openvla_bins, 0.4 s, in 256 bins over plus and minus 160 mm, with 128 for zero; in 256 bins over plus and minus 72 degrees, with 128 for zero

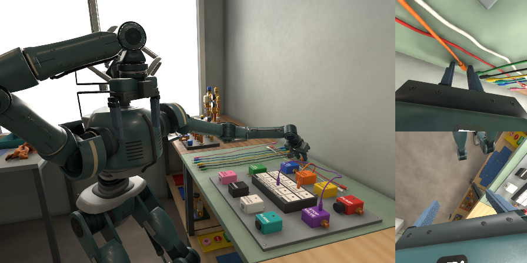R -144 -9 612, 3 96 27, 55 -24 80, 110. L 549 138 1311, 51 64 58, -62 -19 76, 29. Base. Camera 519, -3 -96 -27

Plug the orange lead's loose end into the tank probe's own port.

128 128 128 128 128 128 255 128 128 128 128 128 129 0 128 128 128
